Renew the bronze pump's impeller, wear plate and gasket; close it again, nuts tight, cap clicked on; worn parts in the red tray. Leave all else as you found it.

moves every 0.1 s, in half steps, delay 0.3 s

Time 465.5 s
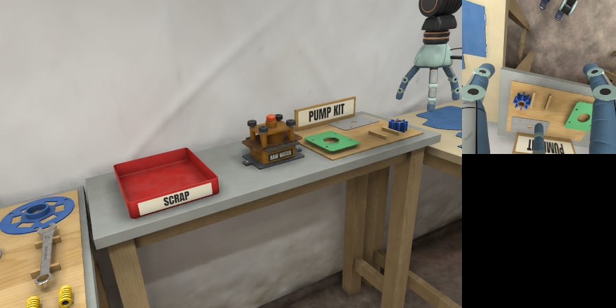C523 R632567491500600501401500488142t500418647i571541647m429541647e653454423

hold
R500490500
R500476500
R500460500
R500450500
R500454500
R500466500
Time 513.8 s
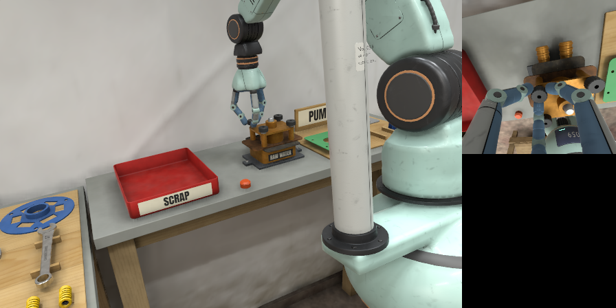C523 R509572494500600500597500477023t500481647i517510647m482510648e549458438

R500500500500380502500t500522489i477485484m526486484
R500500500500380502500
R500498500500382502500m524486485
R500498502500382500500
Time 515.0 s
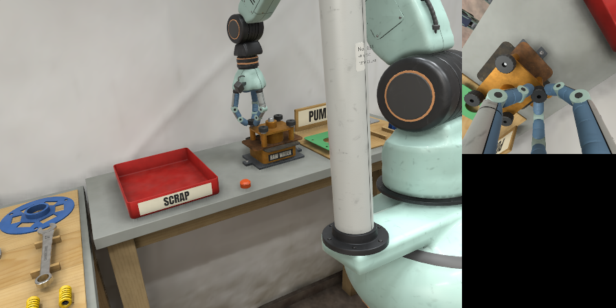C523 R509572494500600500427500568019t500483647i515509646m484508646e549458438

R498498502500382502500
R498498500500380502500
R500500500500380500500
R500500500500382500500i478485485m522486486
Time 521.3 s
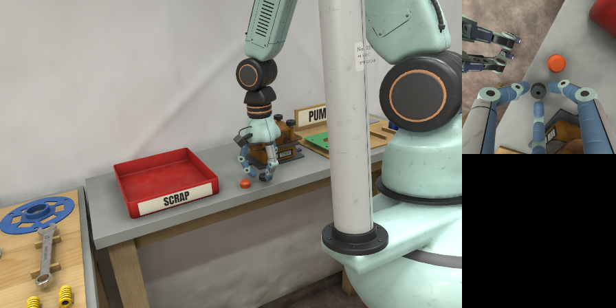C523 R512594454500600500460500592034t500475646i522512646m478512647e544456430

R502412514500548500500
R502428522500568500500
R503446527498584498500
R505468531498594498500
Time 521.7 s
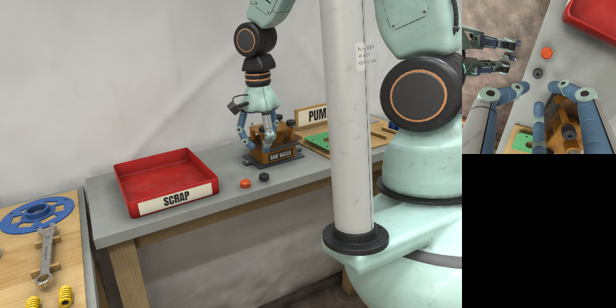C523 R512574456499600500477500597034t500475646i522512646m478512647e556448419

R502482532500602498500
R502494532500604498500
R504500533502602498500
R504502533502604498500
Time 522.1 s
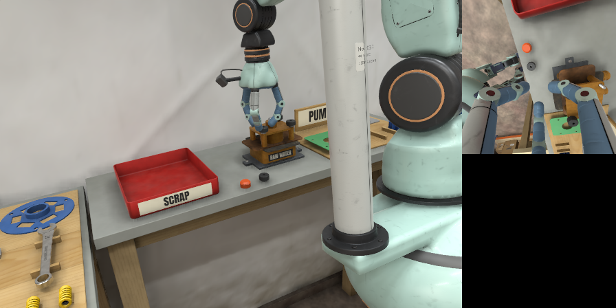C523 R513564462500600500540500591034t500475646i522512646m478512647e562446415

R504500533502604500500
R504500533502604500500
R504500533500604500500
R503500530500598498500
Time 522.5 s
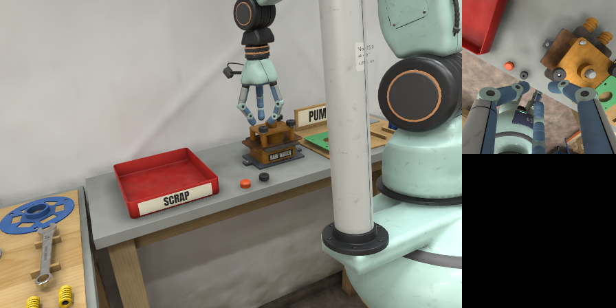C523 R514563469500600500593500537034t500475646i522512646m478512647e560447418

R503502528500592498500
R504508523500574498500
R502516516502554500500
R501528508502528500500
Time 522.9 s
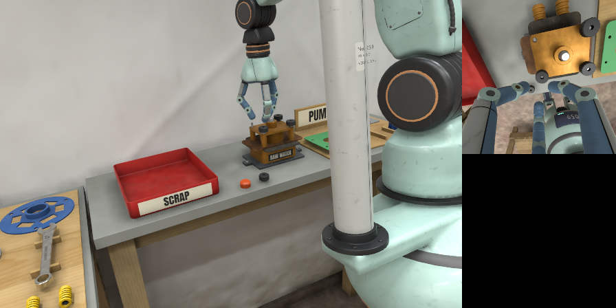C523 R515563476500600500593500463034t500475646i522512646m478512647e559448422

R502538500500508500500
R500538498
R500528500500500500500
R500514500
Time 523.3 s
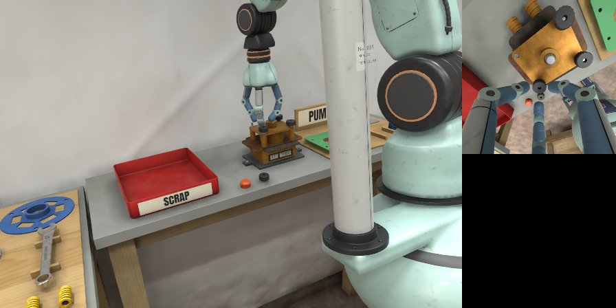C523 R516568479500600500575500434034t500475646i522512646m478512647e557450425

R500504500
hold
hold
Rt500504500i496498500m505497499
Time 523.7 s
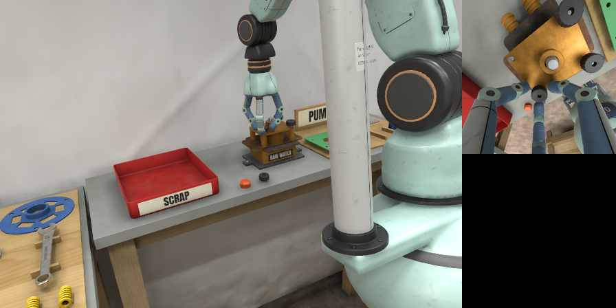C523 R516573478500600500575500434034t500475646i522512646m478512647e555451428

hold
R500500500500496500500m505497500
R500500500500492500500t500504500i496498500m504498500
R500500500500478500500t500504500i496498500m504498500
R500500500500458500500t500504500m500501500
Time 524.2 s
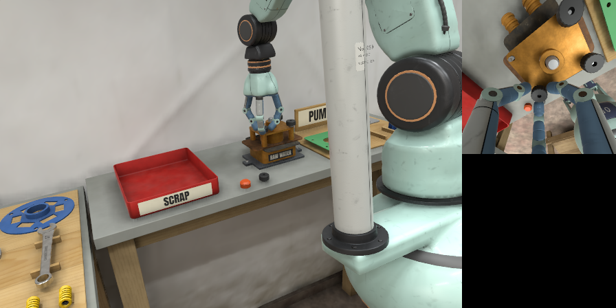C523 R516573478500600500575500434027t500478646i519511646m482510646e555451428

R500500500500424500500t500501500i499499499m502499499
R500502500500396502500t500507497i490493495m512495495
R500502500500384502500t500514493i482488489m521489488
R500500500500380502500t500518490i477485485m525487484
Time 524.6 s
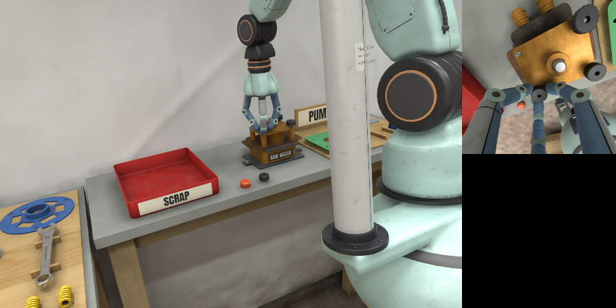C523 R516573478500600500589500455023t500481647i517511647m482509647e555451428

R500500502500382502500
R500498502500380500500m524488485
R498498500500380500500i479486486
R498498500500380502500
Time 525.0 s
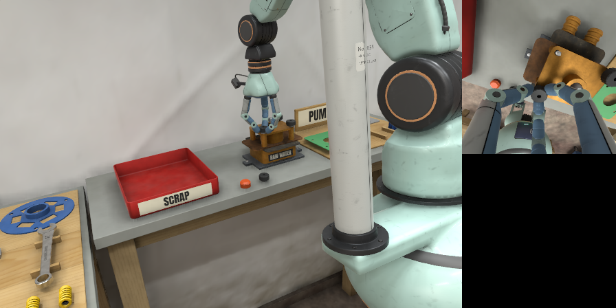C523 R516573478500600500592500539019t500483646i515510646m484508646e555451428

R500498500500380502500
R500498500500378502500
R498498500498378500500
R498498500498382500500
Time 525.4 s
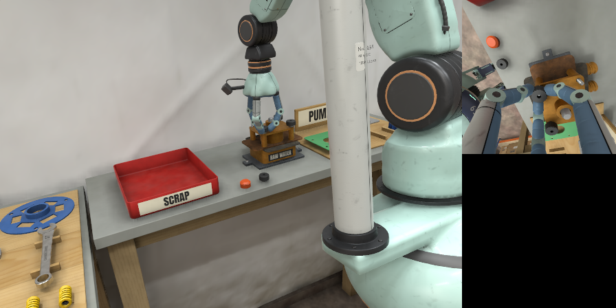C523 R516573478500600500528500596019t500483645i515509646m484508646e555451428

R500498500500382502500
R500498500500380502500
R498498500500380500500
R498498500500382500500
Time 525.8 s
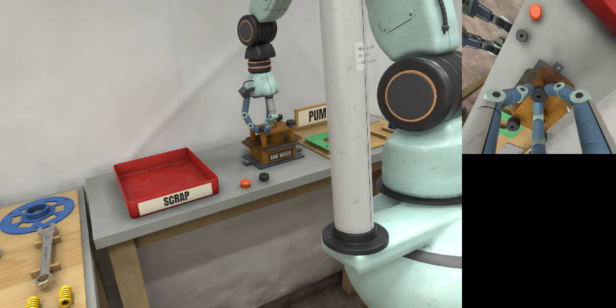C523 R516573478500600500442500581019t500482646i515509646m484508646e555452428

R500498500500380502500
R500498500498380502500i479486486m524490485
R500498500500380500500
R500498500500380500500
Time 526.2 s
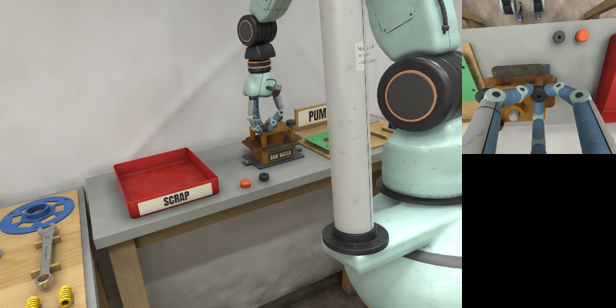C523 R516573478500600500400500506019t500482646i515509646m485507646e555451428

R500498500500380500500
R500498500500380500500
R500498500500380502500
R500498500500382502500
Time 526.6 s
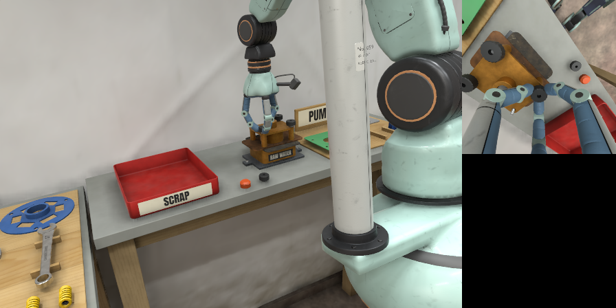C523 R516573478500600500433500425019t500482645i515509646m485508646e555451428

R500498500500394500500
R500498500500408500500
R500498500500444500500
hold
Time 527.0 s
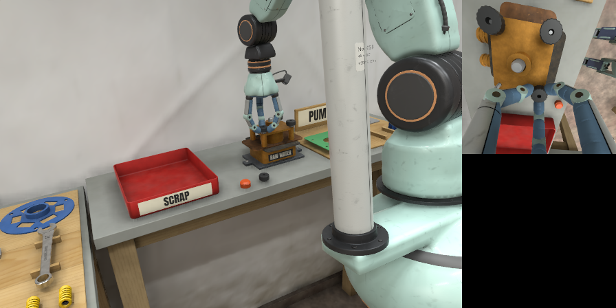C523 R516573478500600500515500401019t500482645i516509646m485508646e555451428

Rt500511495i485490491m517492491
Rm516492491
hold
hold
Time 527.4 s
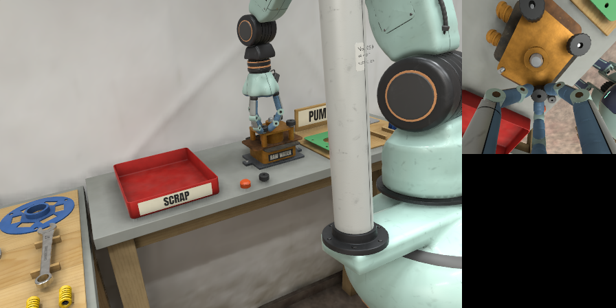C523 R516573478500600500547500412019t500482646i516509646m485508646e555451428

hold
R500498502
hold
Rt500512494i483490490m517491490
Rt500514493i481488488m520490489
Rt500516492i479487487m522489487
Rt500508496i489493494m512494494
R500498500500504500500t500499500i500500501m500499500
R500498500500522500500t500497500i502501500m498501500
R500498502500544500500t500496500i503502500m496502500
R500500502500572500500t500497500
R500500500500598500500
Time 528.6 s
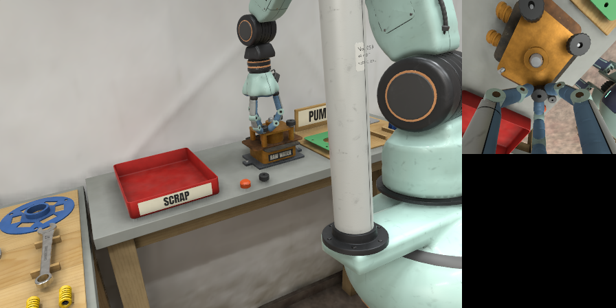C523 R515573478500600500546500411021t500482646i516509646m485509646e555451428

R500500498500612498500i501501500
R500500500500618498500t500499500i501501500m498501500
R500500500500618500500i502501500
R500500500500618500500t500498501
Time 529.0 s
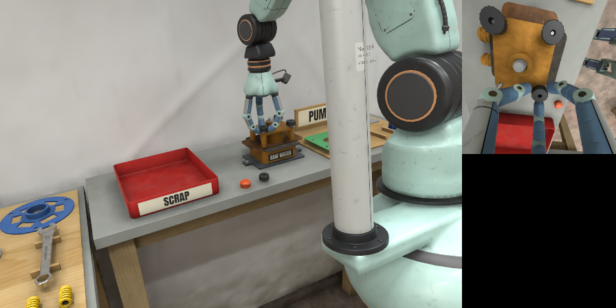C523 R515573479500600500496500400028t500478646i519511646m481511646e555451428

R500500500500618498500m499501500
R500500500500616498500
R500500500500620498500
R500500500500618500500
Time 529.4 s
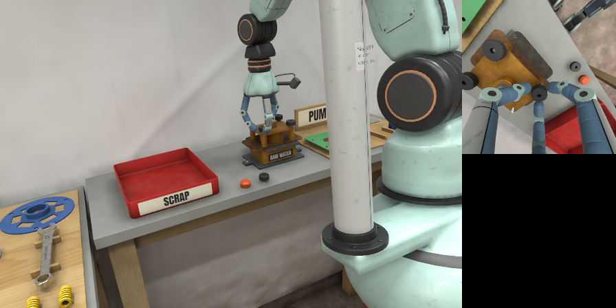C523 R516573479500600500420500440031t500477646i521512646m479512646e555451428

R500500500500618500500
R500500500500616498500
R500500500500618498500
R500500500500618500500
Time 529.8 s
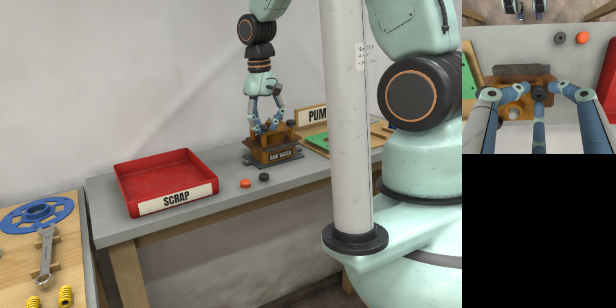C523 R516573478500600500403500524033t500475647i521512646m479512646e555451428

R500500500502618500500
R500500500500616498500
R500500500500618498500
R500500500500620500500
